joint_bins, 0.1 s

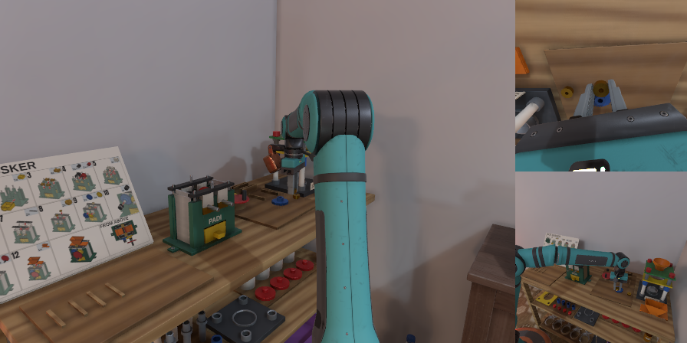R joints 44 14 89 0 76 -60, 590 -517 75, 0 0 -100, -28 96 0, 26. Base. Camera -149 453 464, 66 -70 -26, -73 -69 0

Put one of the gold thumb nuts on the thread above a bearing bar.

123 124 128 129 131 120 0 128 128 128
